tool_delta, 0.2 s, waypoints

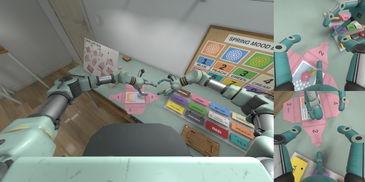R 184 539 426, -71 69 12, 49 37 79, 104, tips 0 -60 147, 52 30 147, -52 30 147. L 96 540 455, 80 59 14, 60 -71 -37, 105, tips 0 60 147, 52 -30 146, -52 -30 147. Base. Head 0 52. Camera 620, 0 79 61, 100 0 0

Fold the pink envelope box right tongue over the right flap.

R498499514499500499499t500500500i500500500m500500500 L498505523500500500501t500499501i500500500m500500500 B500500500 E499500
